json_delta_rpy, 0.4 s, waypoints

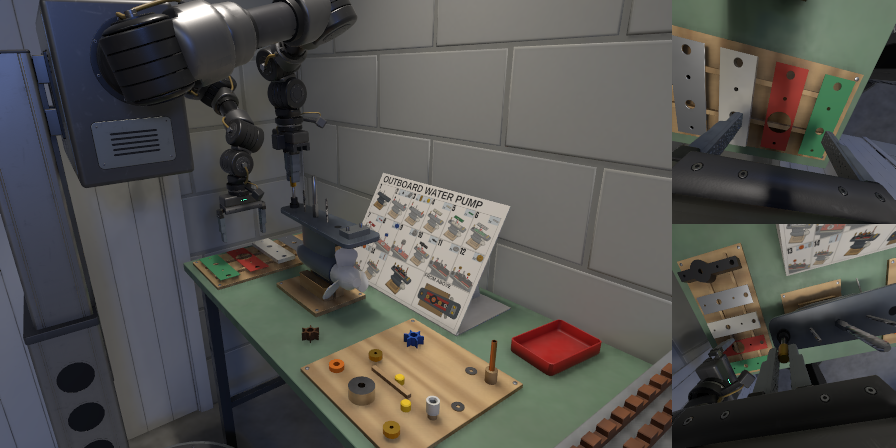R 446 73 283, 0 0 -100, 3 -100 0, 14. L 360 243 97, 0 1 -100, -100 -3 0, 110. Base. Camera -77 -959 560, 50 80 -34, 84 -54 -3

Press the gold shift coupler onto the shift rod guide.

{"right": {"position": {"x": 0.2, "y": 0.3, "z": -9.1}, "rotation": {"roll": 0.0, "pitch": -0.1, "yaw": 0.0}, "grip": 0.07}, "left": {"position": {"x": 0.0, "y": 0.2, "z": 0.0}}}
